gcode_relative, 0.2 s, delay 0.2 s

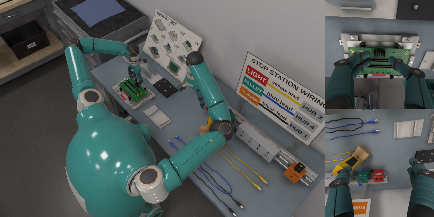R 439 18 260, 0 0 -100, 0 100 0, 126, tips 0 -75 146, 12 74 147, -12 74 147. L 371 430 79, -3 0 -100, 2 -100 0, 40, tips 0 29 146, 12 -28 147, -12 -28 147. Base. Camera -109 -533 1206, 34 50 -80, 79 -61 -4

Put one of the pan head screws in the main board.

T2 G91 G1 X0.0 Y0.0 Z0.0 A0.0 B0.0 C0.0 S60.2
